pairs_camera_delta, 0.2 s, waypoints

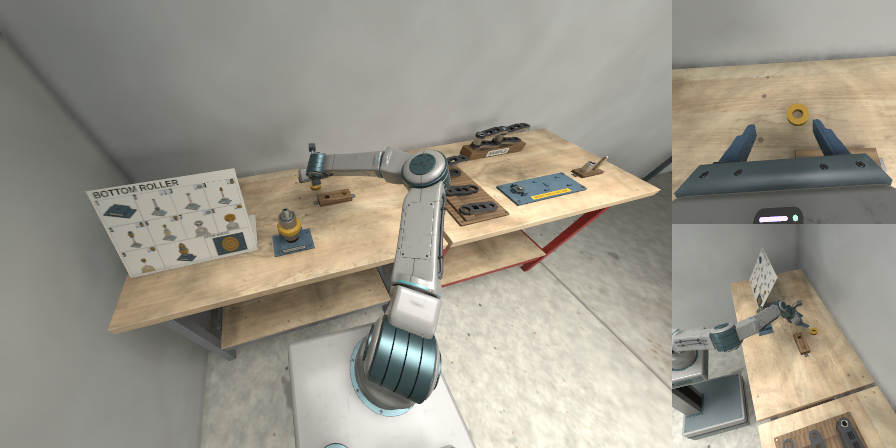R -106 -195 959, -22 -1 97, 95 -24 21, 81. Base. Camera 699, 0 -66 -75

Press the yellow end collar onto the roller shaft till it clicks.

position x=+10 y=-10 z=+42 rotation rx=+0.9 ry=-1.0 rz=-0.7
